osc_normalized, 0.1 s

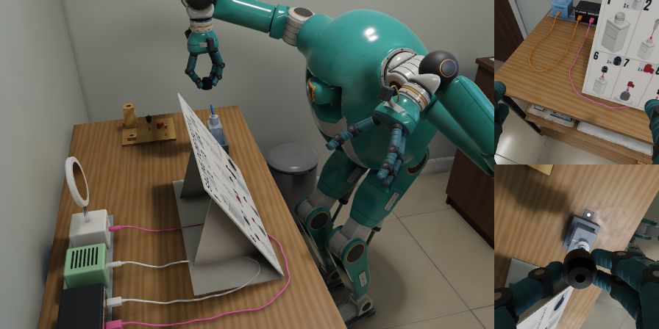R 462 -137 1026, 0 -1 -100, -99 -17 0, 23, tips 0 -19 145, 12 21 147, -12 21 147. L 393 435 1056, 79 4 -61, 3 -100 -3, 126, tips 0 75 145, 12 -74 147, -12 -74 147. Base. Camera 932 1006 1542, -39 -74 -55, -88 47 -2

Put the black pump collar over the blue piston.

[-0.017, 0.022, -0.074, -0.003, 0.000, 0.222, 0.86, 0.000, 0.000, 0.000, 0.000, 0.000, 0.000, 0.000, 0.000, 0.000, 0.000, 0.000, 0.000, 0.000, 0.000, 0.000, -1.00, 0.000, 0.000, 0.000, 0.000, 0.000, 0.000, 0.000, 0.000, 0.000, 0.000, 0.000, 0.000]
